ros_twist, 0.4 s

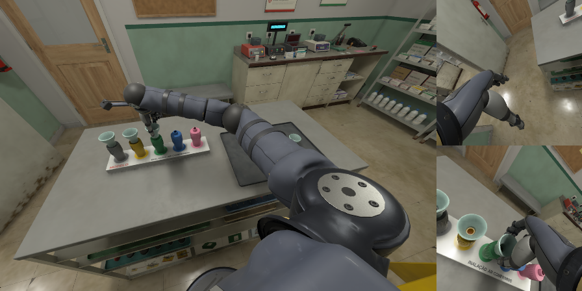R 701 -180 165, 0 0 -100, 90 -43 0, 48, tips 15 5 124, 24 68 126, 6 69 126, -10 42 59, -22 41 54. L 349 506 295, 0 0 -100, -100 0 0, 96, tips 15 12 123, 21 -106 124, 4 -106 125, -13 -107 122, -28 -104 102. Base. Head -41 45. Camera 112 -53 579, 54 -46 -70, -65 -76 0

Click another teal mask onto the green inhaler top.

right_twist: {linear: {x: -0.053, y: 0.026, z: 0.049}, angular: {x: 0.00, y: 0.00, z: 0.00}}
right_gripper: {position: 0.071}
right_thumb: {thumb_x: 0.000, thumb_y: -0.031, thumb_z: 0.000}
right_index: {index_x: 0.000, index_y: 0.051, index_z: 0.000}
right_middle: {middle_x: 0.000, middle_y: 0.056, middle_z: -0.002}
right_ring: {ring_x: 0.000, ring_y: -0.003, ring_z: 0.008}
right_little: {little_x: -0.001, little_y: 0.002, little_z: 0.003}
left_twist: {linear: {x: 0.000, y: 0.000, z: 0.000}, angular: {x: 0.00, y: 0.00, z: 0.00}}
left_gripper: {position: 0.096}
left_thumb: {thumb_x: 0.000, thumb_y: 0.000, thumb_z: 0.000}
left_index: {index_x: 0.000, index_y: 0.000, index_z: 0.000}
left_middle: {middle_x: 0.000, middle_y: 0.000, middle_z: 0.000}
left_ring: {ring_x: 0.000, ring_y: 0.000, ring_z: 0.000}
left_little: {little_x: 0.000, little_y: 0.000, little_z: 0.000}
cmd_vel: {linear: {x: 0.000, y: 0.000}, angular: {z: 0.000}}
head: {pan: 0.00, tilt: 0.00}
